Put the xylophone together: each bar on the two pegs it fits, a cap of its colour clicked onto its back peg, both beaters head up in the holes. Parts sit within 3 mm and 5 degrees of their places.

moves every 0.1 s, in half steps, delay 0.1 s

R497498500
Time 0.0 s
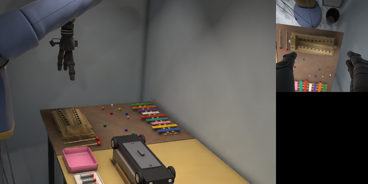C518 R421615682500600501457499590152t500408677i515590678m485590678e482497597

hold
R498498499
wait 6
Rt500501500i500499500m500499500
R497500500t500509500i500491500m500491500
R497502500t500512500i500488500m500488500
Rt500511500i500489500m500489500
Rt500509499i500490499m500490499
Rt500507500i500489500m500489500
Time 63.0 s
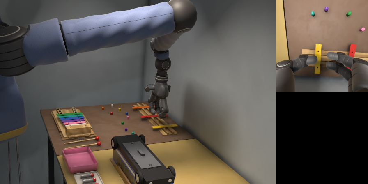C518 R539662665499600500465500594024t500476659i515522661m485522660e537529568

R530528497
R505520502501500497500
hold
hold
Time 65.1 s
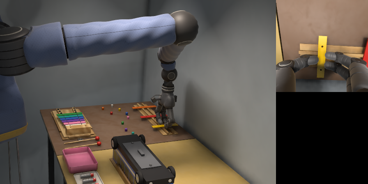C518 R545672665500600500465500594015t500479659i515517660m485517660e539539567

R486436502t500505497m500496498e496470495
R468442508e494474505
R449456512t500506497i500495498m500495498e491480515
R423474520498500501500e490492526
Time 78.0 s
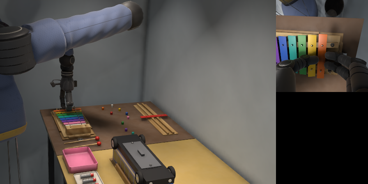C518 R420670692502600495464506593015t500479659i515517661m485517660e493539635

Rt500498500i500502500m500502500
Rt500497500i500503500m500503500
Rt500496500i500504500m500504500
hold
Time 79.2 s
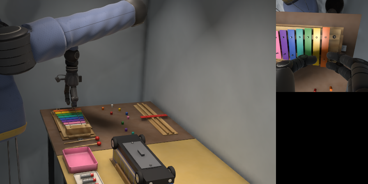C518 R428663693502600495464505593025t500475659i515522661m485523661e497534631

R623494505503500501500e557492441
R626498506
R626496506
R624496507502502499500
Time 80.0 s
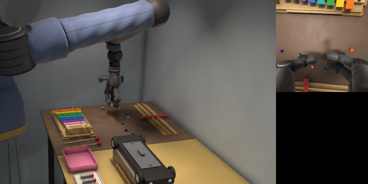C518 R482661695500600497464503593025t500476659i515523661m485523661e517530607

R626496506502502499500e523504468
R624496507503502501500e520506471
R621496506e516508477
R621496504504500498500e512508483
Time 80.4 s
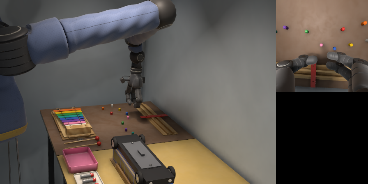C518 R509661696499600499465501594025t500476659i515523661m485523661e522530600

R607502504
R588514504
R556524503
R528526503
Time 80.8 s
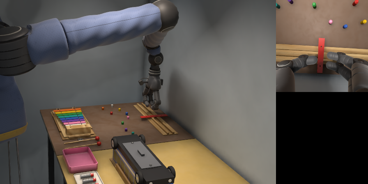C518 R531663697499600499465500594025t500476659i515523661m485523661e524533597

R505520502
hold
hold
R497496499
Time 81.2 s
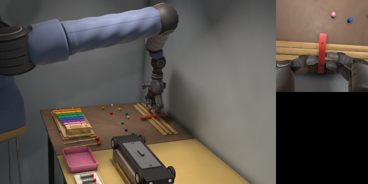C518 R533667697500600500465500594025t500476659i515523661m485523661e525536598

hold
R497506499
R497522499
R497532497
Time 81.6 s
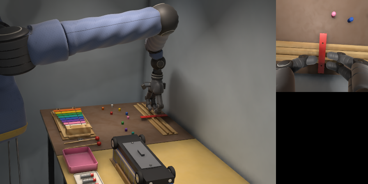C518 R533668697500600500465500594025t500476659i515523661m485523661e525536598

R497530499
R497520499t500506500i500494500m500494500
R497508499
hold
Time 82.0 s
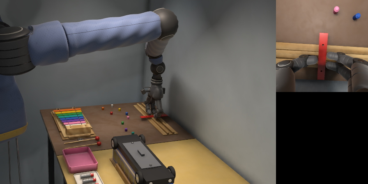C518 R533674697500600500465500594020t500478659i515520661m485521660e525541599

Rt500503500i500494500m500495500
Rt500500499i500498499m500498499
Rt500501498i500497498m500497498
R497490499t500502497m500498498
R497470499t500504498i500497499m500497499e497484499
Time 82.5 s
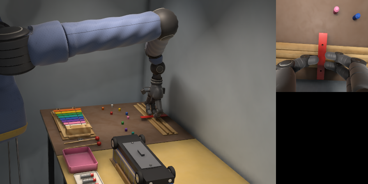C518 R533674697500600500465500594015t500479659i515517661m485517660e525541599

R496448500t500505498i500496499e497472497
R491436500t500506498m500496499e496466495
R477438502t500506497i500495498
R460448505
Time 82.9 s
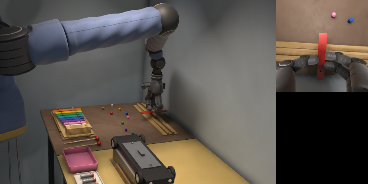C518 R533666697500600500465500594015t500480659i515517661m485517661e525535597

R435464507t500507496i500494497m500494497
R410480510
R390494510497500499500e479496531
R376498512t500509496i500493497m500493497e472498544
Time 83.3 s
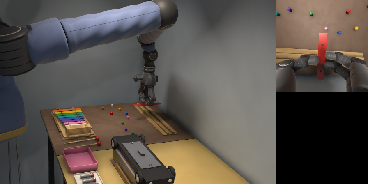C518 R520658698500600500465500594015t500480659i515517661m485517661e524530598

R370498513496500500500e469500547
R368498514t500510495i500492496m500492496
R370496513
R369498511497498499500e460506553
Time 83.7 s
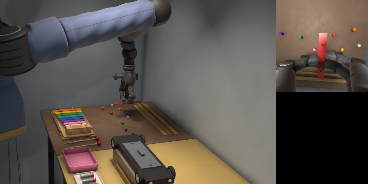C518 R494658702501600498465502594015t500480660i515517661m485517661e517529607

R370498513e454506558
R369498516e450506560
R370498513498500501500
R370498513498500501500
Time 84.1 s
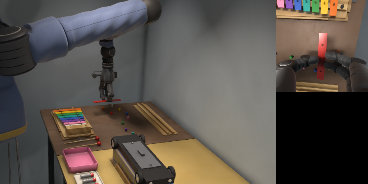C518 R467659705502600497465503593015t500480660i515517661m485517661e508529618

R372500512496498500500
R376498513e434510563
R390498510e444506550
R411498508e451510542
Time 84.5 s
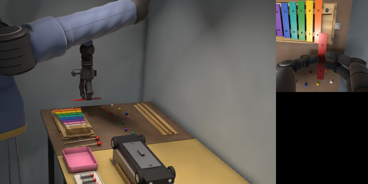C518 R440659708502600495464506593015t500480660i515517661m485517661e496531631

R437504507e464516532
R460510505
R480510500
hold
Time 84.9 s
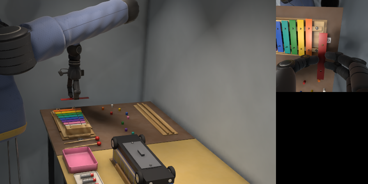C518 R426660709502600495464506593015t500480660i515517661m485517661e488533637

R497498499
hold
hold
R486502484
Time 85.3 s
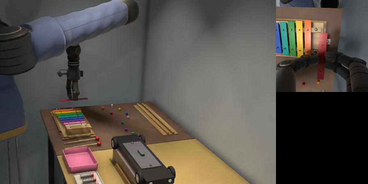C518 R425661709502600495464505593015t500480660i515517661m485517661e488534638

R473510470
R463516457
R461518454e497512503
R471522465e494516507
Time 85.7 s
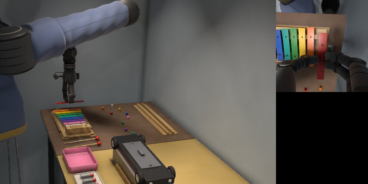C518 R420664703502600495464505593015t500480660i515517661m485517661e489536638

R483524481
R493526494498500501500
R497524497
R498512501
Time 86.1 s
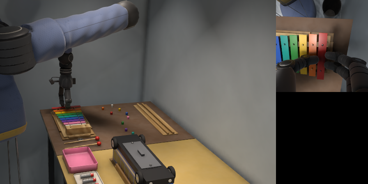C518 R417669699502600494464506593015t500480660i515517661m485517661e488539638

hold
hold
hold
R498498501
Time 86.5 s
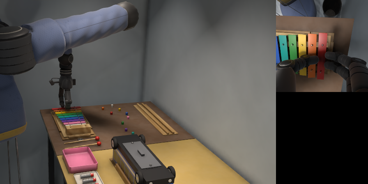C518 R417670699502600494464506593015t500480660i515517661m485517661e488540639

hold
hold
hold
hold
R497498499
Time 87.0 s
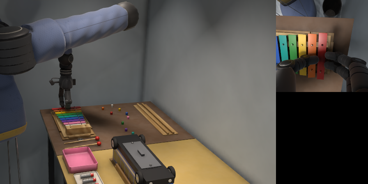C518 R417670699502600494464506593015t500480660i515517661m485517661e488540639

hold
hold
hold
Rt500506496i500495498m500495498
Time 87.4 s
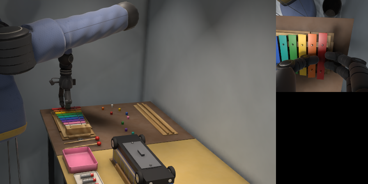C518 R417670699502600494464506593015t500480660i515517661m485517661e488540639

Rt500501500i500499500m500499500
Rt500499500i500501500m500501500
Rt500497500i500503500m500503500
Rt500496500i500504500m500504500
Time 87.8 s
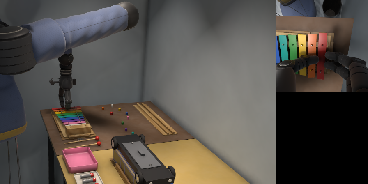C518 R417670699502600494464506593015t500480660i515517661m485517661e488540639

hold
Rt500497501
hold
R498492501t500498501
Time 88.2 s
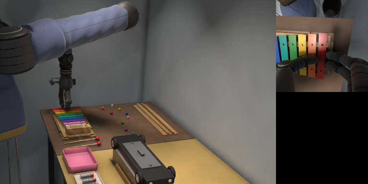C518 R417670699502600494464506593022t500476659i515521661m485521661e488540639

R500474500500498500500
R510462507500490500500t500503499i500498499m500498499
R529460520502470499500t500506497i500496498m500497498
R547470531502454499500t500502498i500498499m500499499
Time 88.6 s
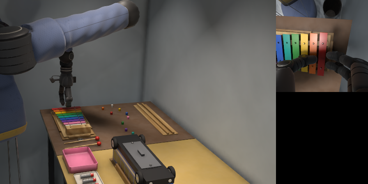C518 R418666699502600494461506592023t500475660i515521661m485521661e489537638

R557486538501446502500t500503498i500497499m500498499e504470489
R560498541501444502500t500503499i500497499m500496499e503476492
R560500541503444501500t500505498i500496498m500495498e505480491
R559500539503446501500t500499501i500500501m500500501e502486495
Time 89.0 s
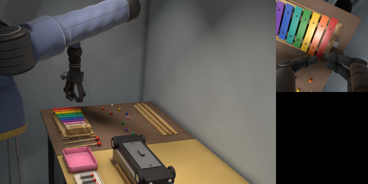C518 R429662707503600496430505571015t500480657i515517660m485518659e489530636

R559500539503444501500t500499501i500502501e500486496
R559500539503444501500e498486496
R561500538501444502500t500500501e497490499
R561500538501444502500e496490500
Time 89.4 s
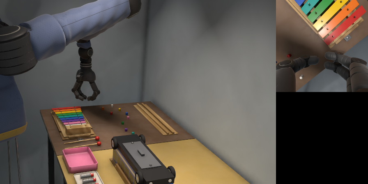C518 R443663715503600499407503538015t500480658i515517660m485518660e490526634

R559500539503444501500e493490503
R559500539503444501500e491492504
R559500539501444502500e486496508
R559500539501444502500e491506509
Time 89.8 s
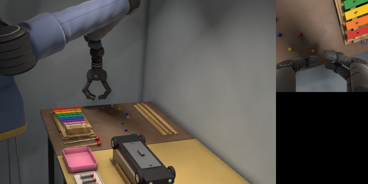C518 R456663724502600500400502497015t500480659i515518660m485518660e488523634

R558498540501446502500e500526509
R554502537501448502500e508542507
R547510531502454499500e502540510
R535516524502464499500e497536512
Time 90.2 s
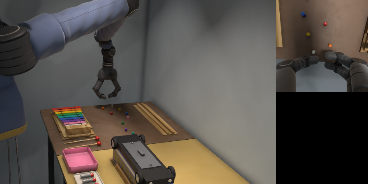C518 R469664732500600500409499458015t500480659i515518660m485518660e488526636

R517522514502478499500e502544510
R507522506e506546508
R503514501499498498500e502534505
Re498516505
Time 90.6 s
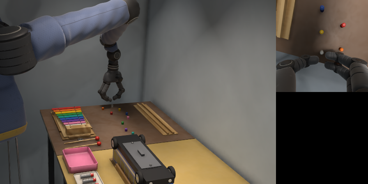C518 R474669735499600500418500443015t500480659i515518660m485518660e489534637

hold
R496496500
hold
hold
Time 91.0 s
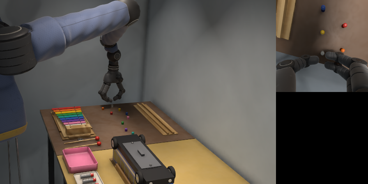C518 R475669735500600500418500442015t500480659i515518660m485518660e489535637

R497506499
R496516500
R496526500
R498528501
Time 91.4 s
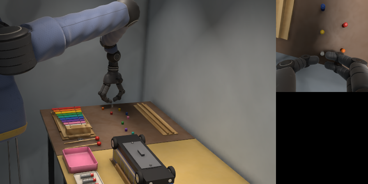C518 R475670735500600500418500443015t500480659i515518660m485518660e489536638

R498524501
R497518499t500503500i500498500m500497500
R497510499t500505500i500495500m500495500
R499502498t500505500m500495500
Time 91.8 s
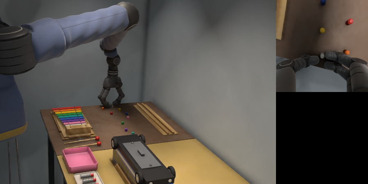C518 R474677736500600499418500443014t500481659i515518660m485518660e488540639

Rt500504500i500495500m500495500
Rt500499500i500499500m500495500
Rm500495500
Rt500500499m500498500
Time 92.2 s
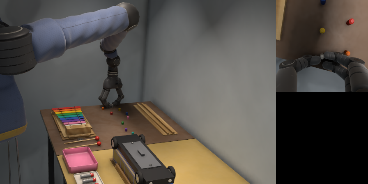C518 R475677736500600500418500443005t500485659i515514661m485512660e488540639

Rt500503499i500498499m500500499
R497496499t500504498i500497498m500500498
R497482499
R497464499i500496499
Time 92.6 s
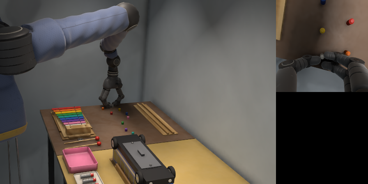C518 R475677736500600500418500443004t500485658i515514660m485510659e488540639

R497432493m500499500e505458487
R491410480t500502499e510438478
R479418448e528438461
R466452410e548452445
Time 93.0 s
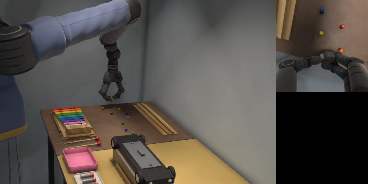C518 R474665734500600500418501443003t500485658i515513661m485509659e490531635

R461482386
R457494381
R456502379
R454502380e548490445
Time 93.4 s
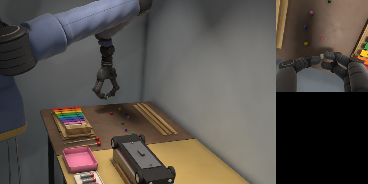C518 R467659713501600501418501443003t500485658i515513661m485508659e502522622

R454502380e540488449
R456502379e538494452
R456502379e538496452
R456500379e536496453
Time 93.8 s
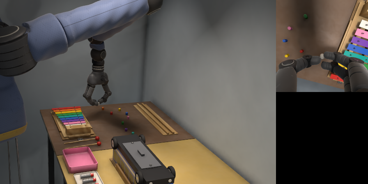C518 R457659688501600501418501443003t500485658i515513661m485508659e511519610

R457502381e531498457
R458502383e528500461
R463502398e522502470
R468502416e516504477
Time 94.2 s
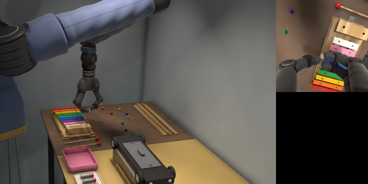C518 R449659663500600501418501443003t500485658i515513661m485508659e517517601

R477506440
R485508463
R490506483
hold
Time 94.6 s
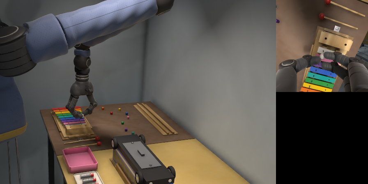C518 R444660650500600501418500443003t500485658i515513661m485508659e519518598

R497500499
hold
hold
R498508501
